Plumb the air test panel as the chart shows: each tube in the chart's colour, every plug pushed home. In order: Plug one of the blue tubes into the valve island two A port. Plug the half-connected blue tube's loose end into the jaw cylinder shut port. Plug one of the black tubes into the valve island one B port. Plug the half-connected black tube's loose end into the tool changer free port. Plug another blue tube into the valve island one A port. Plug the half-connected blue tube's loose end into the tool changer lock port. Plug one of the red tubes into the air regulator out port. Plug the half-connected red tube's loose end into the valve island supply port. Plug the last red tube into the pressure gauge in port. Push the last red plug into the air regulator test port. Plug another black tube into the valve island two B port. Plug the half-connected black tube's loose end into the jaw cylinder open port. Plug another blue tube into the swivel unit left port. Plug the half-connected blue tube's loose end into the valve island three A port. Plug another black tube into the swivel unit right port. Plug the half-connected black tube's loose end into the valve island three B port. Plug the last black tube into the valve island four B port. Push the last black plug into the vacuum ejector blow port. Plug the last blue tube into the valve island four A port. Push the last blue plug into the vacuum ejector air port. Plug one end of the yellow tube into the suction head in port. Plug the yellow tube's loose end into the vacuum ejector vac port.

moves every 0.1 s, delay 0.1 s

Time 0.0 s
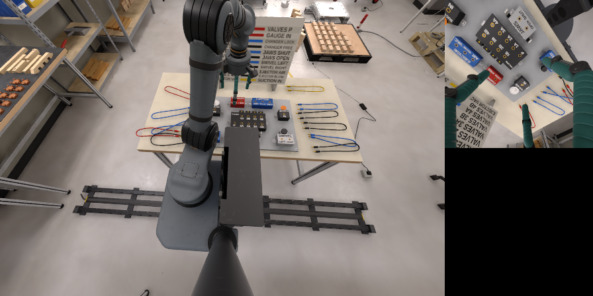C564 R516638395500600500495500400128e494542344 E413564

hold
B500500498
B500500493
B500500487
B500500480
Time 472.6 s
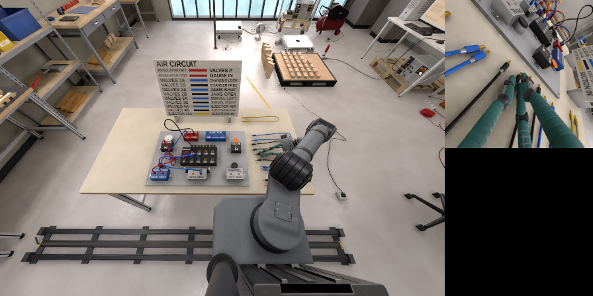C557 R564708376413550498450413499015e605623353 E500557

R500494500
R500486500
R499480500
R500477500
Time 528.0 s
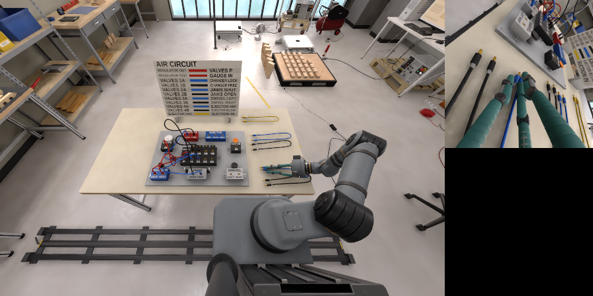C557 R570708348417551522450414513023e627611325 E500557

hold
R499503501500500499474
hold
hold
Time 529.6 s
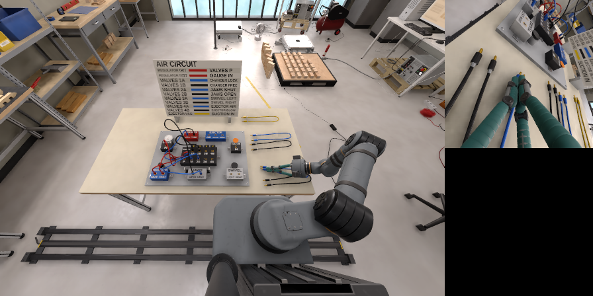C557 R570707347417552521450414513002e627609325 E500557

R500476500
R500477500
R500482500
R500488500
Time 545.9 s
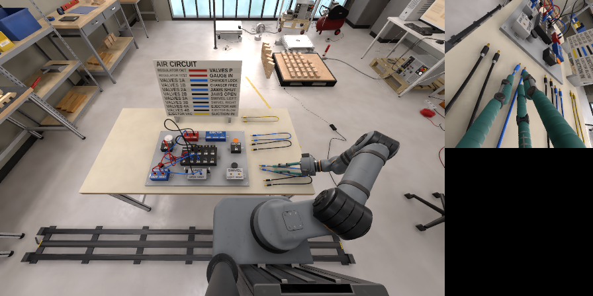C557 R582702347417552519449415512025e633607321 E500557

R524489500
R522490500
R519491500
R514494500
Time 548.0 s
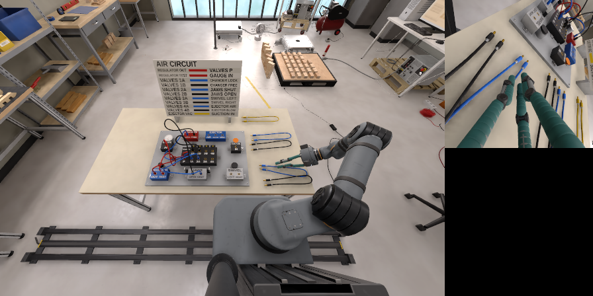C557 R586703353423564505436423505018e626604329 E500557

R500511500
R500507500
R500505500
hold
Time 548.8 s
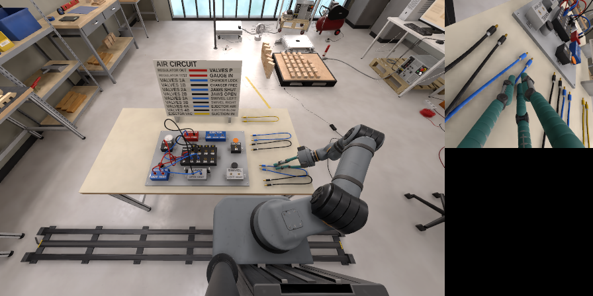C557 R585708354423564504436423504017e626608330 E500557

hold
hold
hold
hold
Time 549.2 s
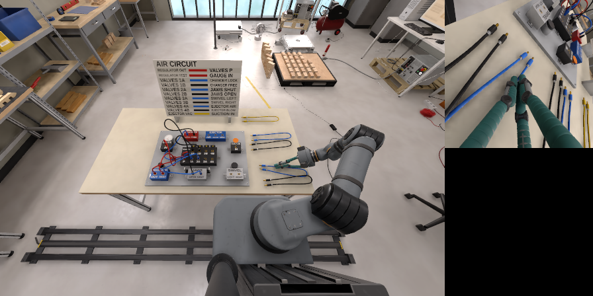C557 R585709353424565504435424504006e626608330 E500557

hold
hold
hold
hold
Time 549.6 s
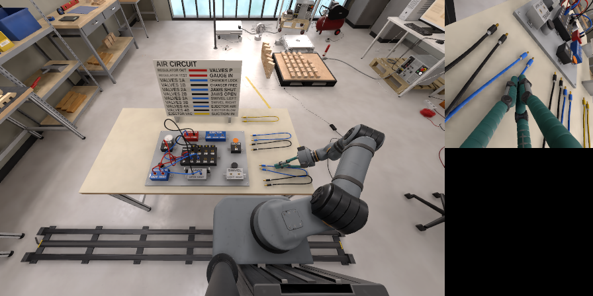C557 R585709353424565504435424504005e626608330 E500557

hold
hold
hold
hold
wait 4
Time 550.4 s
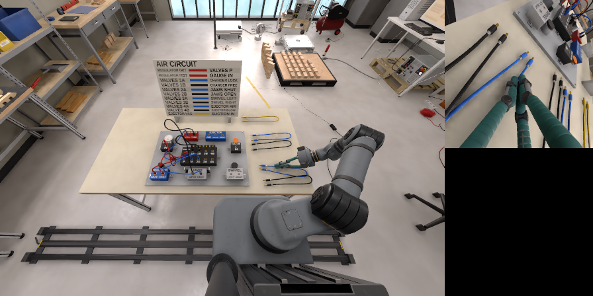C557 R585709353424565504435424504005e626608330 E500557

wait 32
R500499500
R500497500
R500495500
R499494500
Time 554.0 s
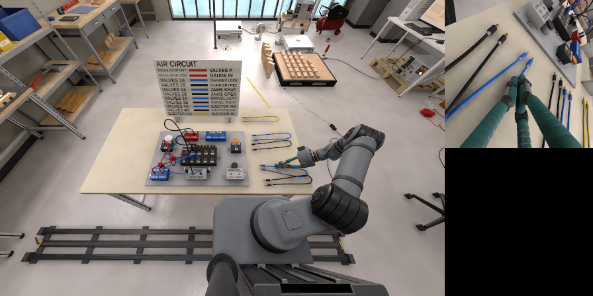C557 R585708354424565504435424504005e626606330 E500557

R499495499
R500496500
hold
R500499500
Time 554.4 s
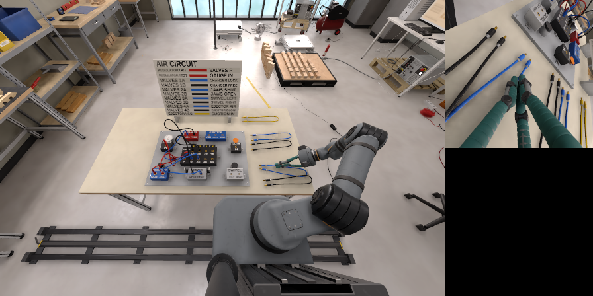C557 R585706353424565504435424504005e626605330 E500557

hold
hold
R500500503500501500500
R500501507500502500500
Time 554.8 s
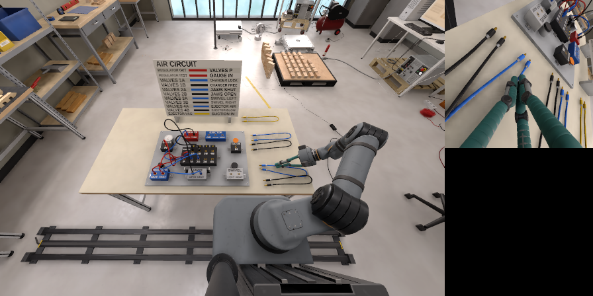C557 R585706353424565504435424504005e626605329 E500557

R500502513500503500500
R500503517500505500500
R500504518500505500500
R500505517500505500500
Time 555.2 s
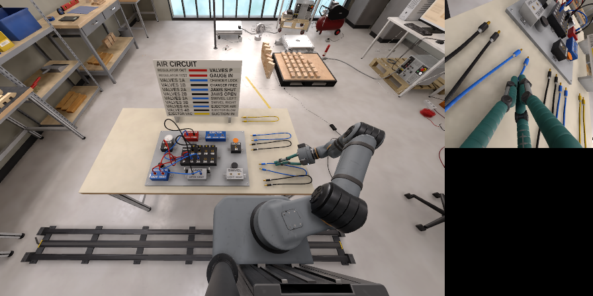C557 R585706358424565508436424507005e625606331 E500557

R500505514500504500500
R501503509
R500501504
R500501501
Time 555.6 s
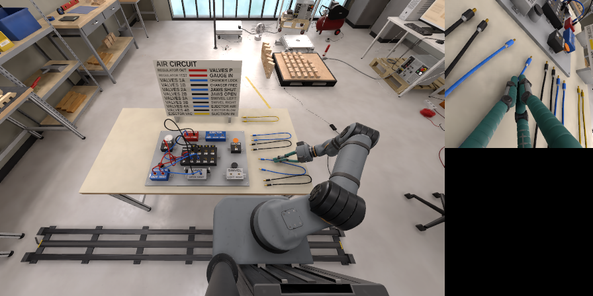C557 R585708364424565511436424510005e624609333 E500557

hold
hold
hold
R500500500500500500519
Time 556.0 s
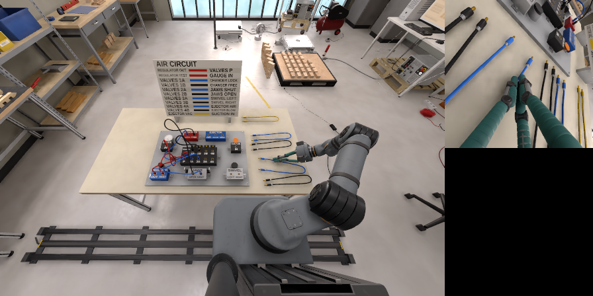C557 R585708365425565511436424510005e624609333 E500557

hold
hold
hold
hold
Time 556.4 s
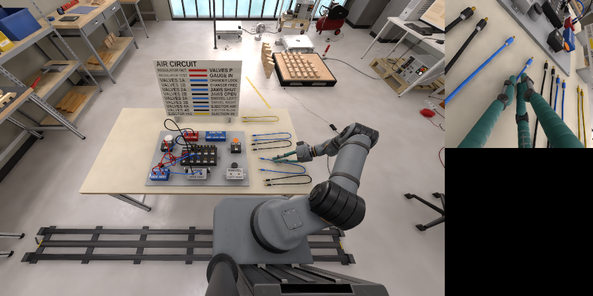C557 R585708365425565512436424510022e624609333 E500557

hold
R499500500
R499498500
R499495500
R499490499
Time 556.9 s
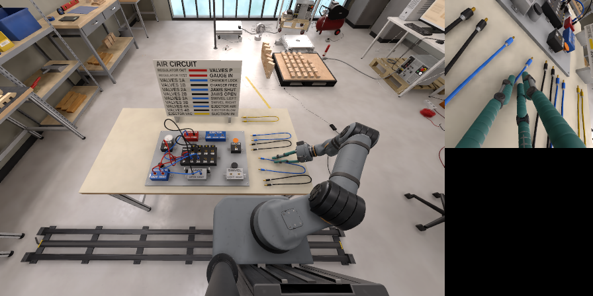C557 R585708365425565511436424510024e624608333 E500557

R498486498500501501500
R494485495501501502500
R488484492501501504500
R481486487501502506500
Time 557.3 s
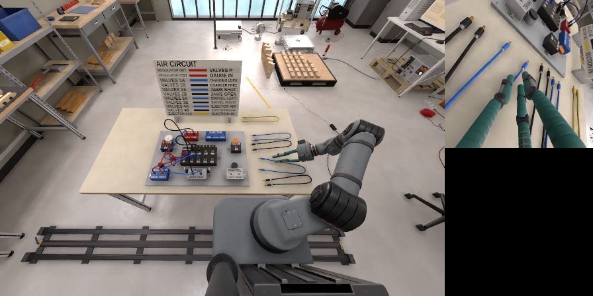C557 R583702363424563513438423510024e624602331 E500557

R477489484501503507500
R478491484501503507500
R480492486501502507500
R485495490501501505500
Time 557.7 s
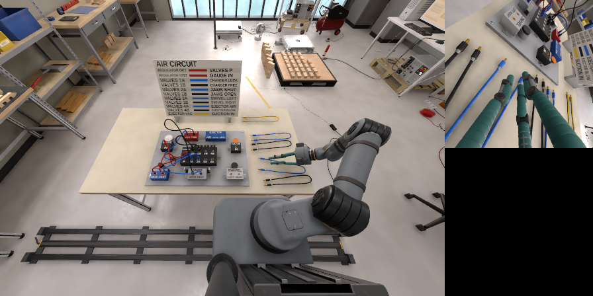C557 R575697357419557517444418512024e624600329 E500557

R490497494501500503500
R495498497500500502500
hold
hold
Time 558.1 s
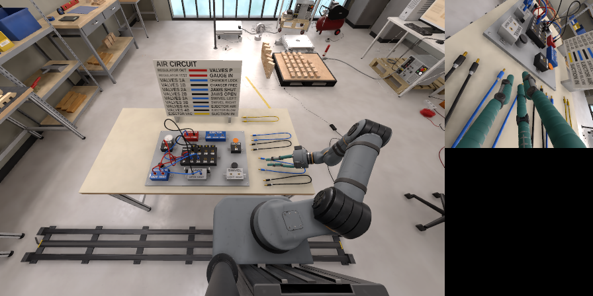C557 R570696354417552519449415511024e624600328 E500557

hold
R499502498500499500500
R498504495500498500500
R496508491500496501500
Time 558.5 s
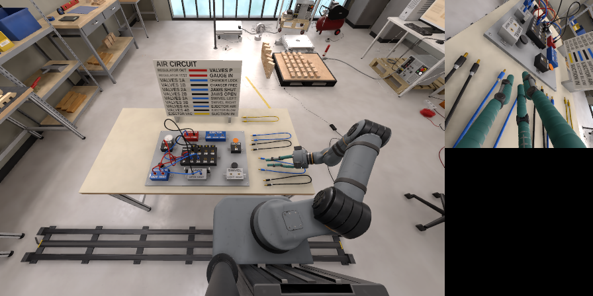C557 R570696354416552518449415511024e624600329 E500557

R494510488500495501500
R494512488500495500500
R495514489500496500500
R496515493500497500500
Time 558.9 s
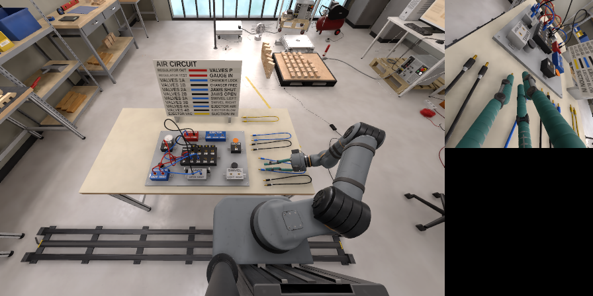C557 R567701349415551512449414507024e624605330 E500557

R499515497
R500513499
R500510499
R500507500
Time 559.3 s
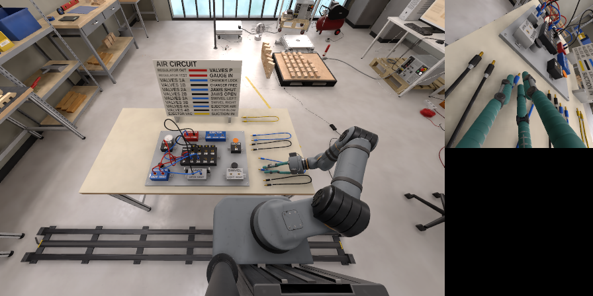C557 R567707347415551510449414506024e624611330 E500557

R500504500
R500503500
hold
R500503500500500499476
hold
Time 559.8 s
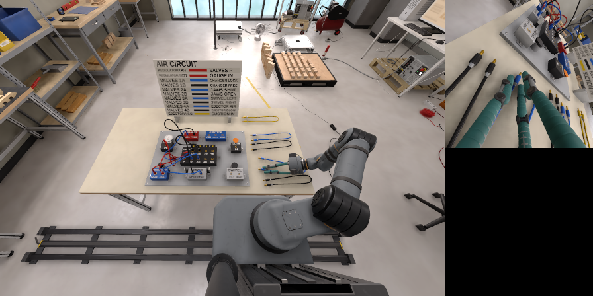C557 R567708348414551510450414506024e624613331 E500557

hold
hold
hold
hold
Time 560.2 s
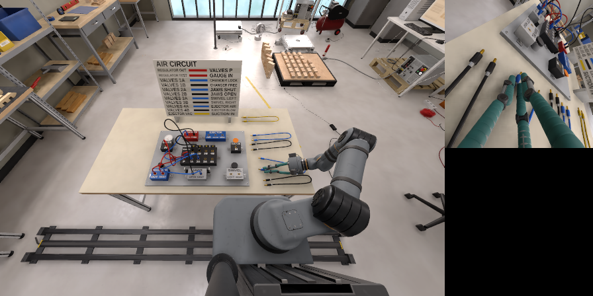C557 R567708348415551511449414506016e624613330 E500557

hold
hold
R499501500500499500500
hold
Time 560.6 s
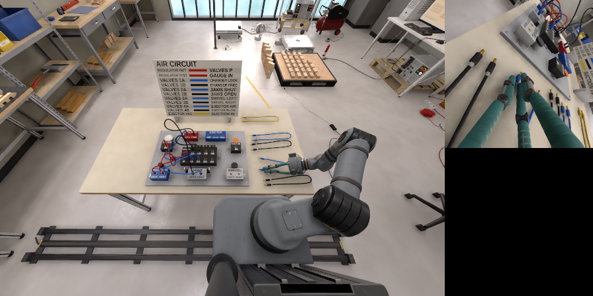C557 R567708347415551511449414506015e624613330 E500557

hold
hold
hold
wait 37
R500499500
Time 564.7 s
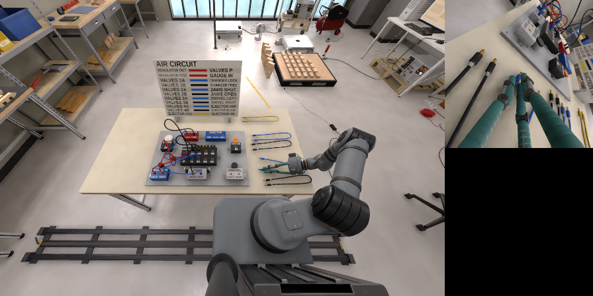C557 R567708347415551510449414506015e624613331 E500557

R500496500
R500490500e499490495
R500483499
R500478499
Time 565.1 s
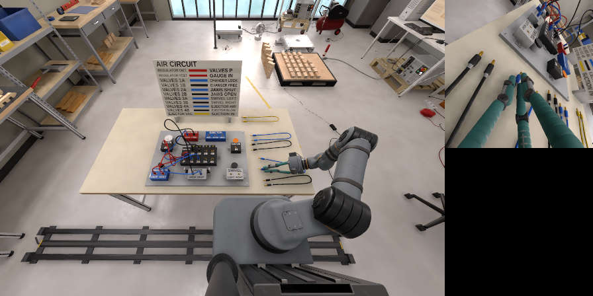C557 R567706347415551510449414506015e623611330 E500557

R500477500
R500480501
R500485500
R499491500
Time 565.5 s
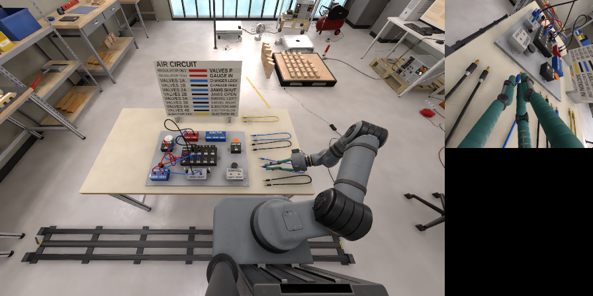C557 R567697347415552510449414506015e623602329 E500557

hold
hold
hold
hold
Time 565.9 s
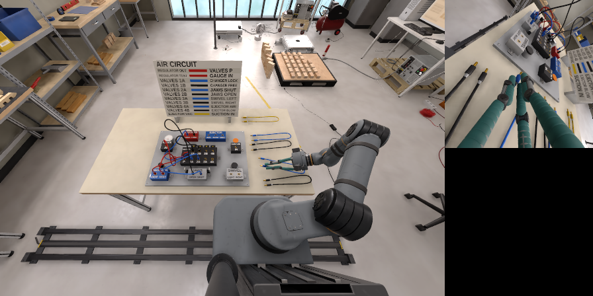C557 R566695347415551510449414506015e622600328 E500557

hold
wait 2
R500495500
R500489500
R500480499
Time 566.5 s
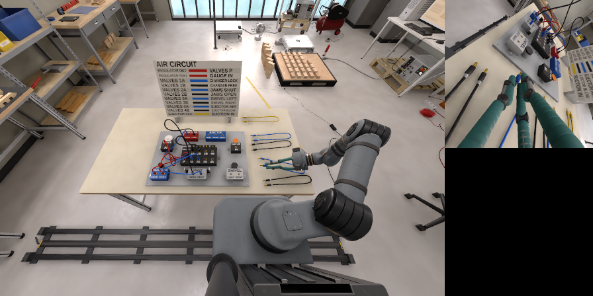C557 R566694347415551510449414506015e622599328 E500557

R500471500
R500463500
R499458500
R499456500
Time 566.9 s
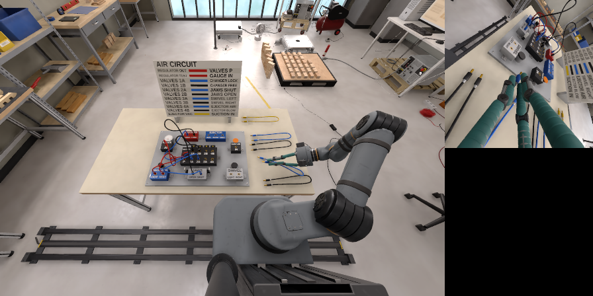C557 R567678347415552510448415506015e620583324 E500557

R499456500
R497460499500498500500
R495466499500496499500
R491474499500492497500
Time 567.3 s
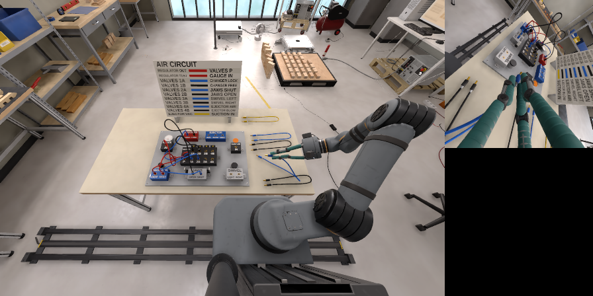C557 R566662347416553509447415505015e616571319 E500557

R487481499500489495500
R483489499501486493500
R481494498501484492500
R481496497501484492500
